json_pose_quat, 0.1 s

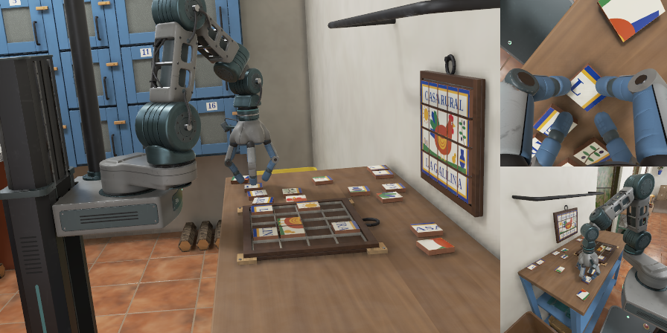R 373 122 861, 0 -1 -100, 100 -2 0, 47, tips 0 -33 157, 32 0 157, 0 33 157, -33 0 157. Base. Camera 354 -1337 1224, 1 97 -22, 100 -3 -8
{"arm": {"position": [0.373, 0.122, 0.861], "rotation": [0.002, 0.713, 0.701, -0.003], "gripper": 0.047, "thumb": [0.000, -0.033, 0.157], "index": [0.032, 0.000, 0.157], "middle": [0.000, 0.033, 0.157], "ring": [-0.033, 0.000, 0.157]}, "base": [0.000, 0.000, 0.000]}

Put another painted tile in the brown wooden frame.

{"arm": {"position": [0.372, 0.130, 0.850], "rotation": [0.000, 0.712, 0.702, 0.000], "index": [0.033, 0.000, 0.157]}}
